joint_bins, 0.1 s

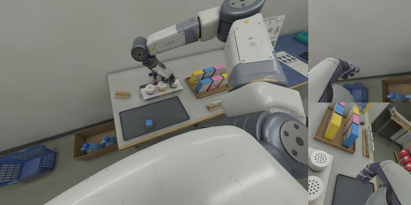R joints 108 37 -119 105 -80 106 0, 464 -259 180, 0 0 -100, -47 -88 0, 69, tips 15 5 124, 23 89 125, 7 88 125, -10 40 66, -21 39 60. L joints 129 68 -84 123 -91 107 -109, 420 306 451, 0 0 -100, -93 -36 0, 96, tips 15 12 123, 21 -106 124, 4 -106 125, -13 -107 122, -28 -104 102. Torso joints 757. Base. Head -26 57. Camera 113 -31 605, 49 -24 -84, -44 -90 0

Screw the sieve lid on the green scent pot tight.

131 128 129 142 114 125 110 183 128 128 128 128 128 128 128 128 128 128 128 128 128 128 128 128 128 128 128 128 128 128 255 128 128 128 128 128 128 128 128 128 128 128 128 128 128 128 128 128 128 128 128 128
